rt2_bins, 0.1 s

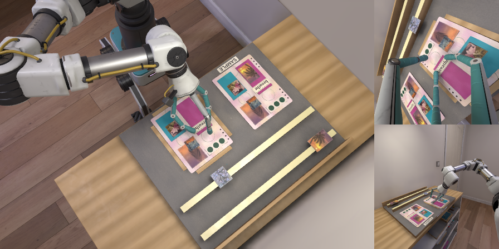R 622 -70 45, 60 6 -80, -79 -8 -61, 51, tips 0 -33 199, 29 14 199, -27 13 199. Base. Camera 861 -271 997, -27 16 -95, 52 85 0

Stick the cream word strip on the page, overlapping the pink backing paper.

0 129 128 137 128 128 128 168 128 127 128 129 130 128 127 129 128 128 128 128
